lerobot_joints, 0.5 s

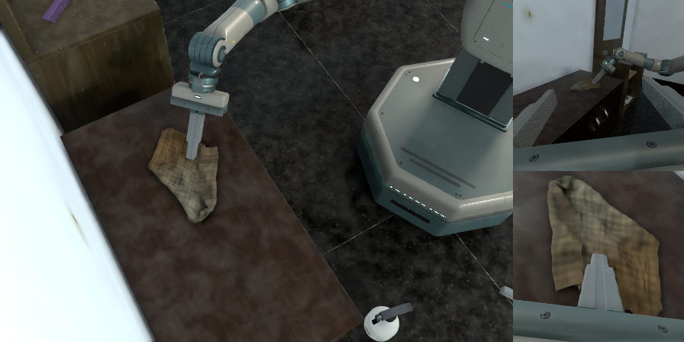R joints 21 57 -7 93 -114 67 -12, 673 -538 530, 61 19 -77, 30 -95 0, 0. L joints 47 41 -22 92 -52 73 -42, 630 175 807, 4 -100 -7, -98 -5 21, 128. Torso joints 349. Camera 1133 -57 1664, -40 -25 -88, -55 83 1
{"right_j1.pos": 20.6, "right_j2.pos": 57.0, "right_j3.pos": -7.1, "right_j4.pos": 92.9, "right_j5.pos": -113.7, "right_j6.pos": 66.9, "right_j7.pos": -11.7, "right_grip.pos": 0, "left_j1.pos": 47.3, "left_j2.pos": 41.3, "left_j3.pos": -21.6, "left_j4.pos": 92.1, "left_j5.pos": -51.9, "left_j6.pos": 73.1, "left_j7.pos": -42.1, "left_grip.pos": 100, "t1.pos": 348.8}

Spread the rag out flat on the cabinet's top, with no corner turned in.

{"right_j1.pos": 16.1, "right_j2.pos": 55.8, "right_j3.pos": -6.8, "right_j4.pos": 105.8, "right_j5.pos": -120.0, "right_j6.pos": 68.7, "right_j7.pos": -0.1, "right_grip.pos": 0, "left_j1.pos": 47.4, "left_j2.pos": 41.3, "left_j3.pos": -21.6, "left_j4.pos": 92.1, "left_j5.pos": -51.9, "left_j6.pos": 73.1, "left_j7.pos": -42.0, "left_grip.pos": 100, "t1.pos": 348.0}
